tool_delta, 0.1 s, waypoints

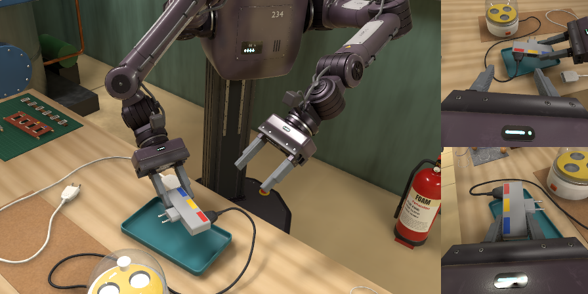R -57 592 668, 45 55 -70, -84 0 -54, 41. L 93 517 664, -66 59 -46, -57 1 82, 73. Camera 671, 3 57 82, 100 -5 0

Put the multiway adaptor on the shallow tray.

R471513513502500498490 L497496455499499500531
